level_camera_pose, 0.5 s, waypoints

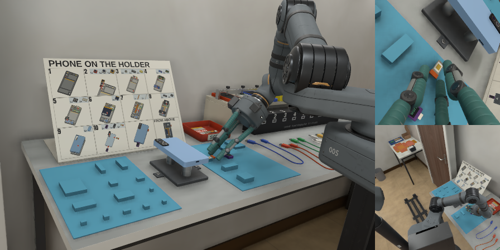R 118 363 912, -61 68 -40, -56 -73 -38, 28. Base. Camera 390, 3 30 95, 100 -10 0
R529591478439568460444427462028 B500500500

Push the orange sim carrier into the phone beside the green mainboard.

R529591478440569460443428461019
